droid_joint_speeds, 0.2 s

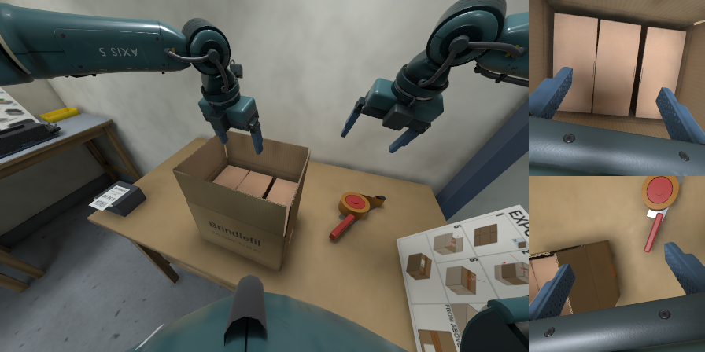R joints 127 62 -105 114 -84 86 77, 457 -272 397, 37 0 -93, -41 -89 -17, 100. L joints 119 22 -105 91 -73 72 35, 503 26 370, 25 -16 -95, -53 -85 1, 94. Torso joints 482. Base. Head -4 41. Camera 113 -6 598, 75 -5 -66, -7 -100 0

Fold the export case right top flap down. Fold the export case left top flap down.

[-0.01, -0.01, 0.00, -0.01, 0.00, 0.00, 0.00, 0.09, -0.01, 0.00, 0.00, -0.01, 0.00, 0.00, -0.01, 0.14, 0.000, 0.016, 0.132, -0.23, 0.00, 0.00]
